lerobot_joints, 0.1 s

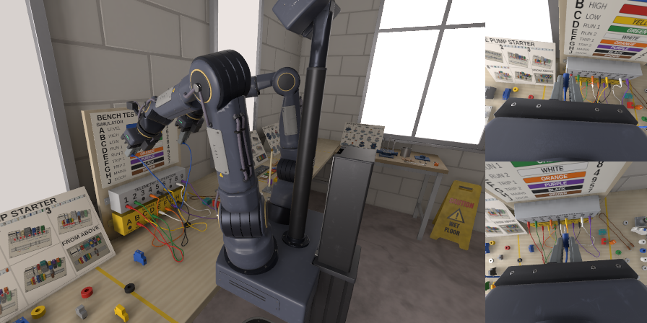R joints -70 28 -49 90 -12 52 29, 514 -51 433, 50 -1 -87, -1 -100 0, 11. L joints -66 5 -51 109 -43 31 37, 520 187 436, 72 -1 -69, -1 -100 0, 11. Torso joints 584. Base. Camera -194 672 679, 47 -82 -32, -86 -50 4
{"right_j1.pos": -70.1, "right_j2.pos": 27.9, "right_j3.pos": -49.3, "right_j4.pos": 89.9, "right_j5.pos": -12.1, "right_j6.pos": 52.1, "right_j7.pos": 28.9, "right_grip.pos": 10, "left_j1.pos": -66.0, "left_j2.pos": 5.2, "left_j3.pos": -51.5, "left_j4.pos": 109.1, "left_j5.pos": -43.2, "left_j6.pos": 31.5, "left_j7.pos": 37.5, "left_grip.pos": 10, "t1.pos": 583.7, "forward.pos": 0.0, "left.pos": 0.0, "turn_left.pos": 0.0}

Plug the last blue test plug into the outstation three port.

{"right_j1.pos": -70.9, "right_j2.pos": 27.5, "right_j3.pos": -49.6, "right_j4.pos": 90.3, "right_j5.pos": -12.5, "right_j6.pos": 52.1, "right_j7.pos": 29.4, "right_grip.pos": 0, "left_j1.pos": -66.6, "left_j2.pos": 4.4, "left_j3.pos": -51.5, "left_j4.pos": 109.5, "left_j5.pos": -44.4, "left_j6.pos": 32.0, "left_j7.pos": 38.4, "left_grip.pos": 0, "t1.pos": 583.8, "forward.pos": 29.3, "left.pos": -10.5, "turn_left.pos": 0.0}
